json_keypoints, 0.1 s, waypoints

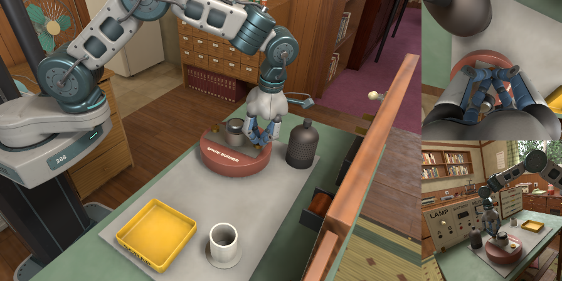R 601 299 108, -9 1 -100, -56 -83 4, 7, tips 0 -13 157, 13 0 158, 0 13 158, -13 0 158. Camera 767 -296 584, -37 69 -63, 89 46 -3
{"arm": {"points": [611.3, 297.1, 227.2, 608.7, 310.0, 107.1, 593.2, 287.3, 108.2], "thumb": [0.0, -13.2, 157.5], "index": [12.8, 0.0, 157.5], "middle": [0.0, 13.3, 157.5], "ring": [-13.3, 0.0, 157.9]}}

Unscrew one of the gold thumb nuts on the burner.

{"arm": {"points": [611.0, 297.7, 215.9, 602.2, 312.3, 96.4, 599.4, 285.6, 96.3], "thumb": [0.0, -13.4, 157.5], "index": [12.0, 0.0, 157.2], "middle": [0.0, 12.7, 157.6], "ring": [-13.1, 0.0, 157.9]}}
